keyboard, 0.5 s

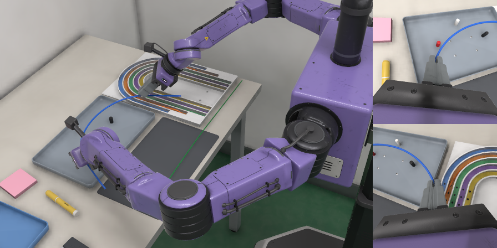R -176 943 1216, -69 72 2, 4 1 100, 3. L -325 944 939, -41 72 56, 80 -1 60, 3. Base. Camera 1816, -3 67 75, 100 4 0

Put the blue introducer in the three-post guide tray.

R> a56 f10 s13 k1 e18 l3 L> a43 f9 w13 k2 q19 l3
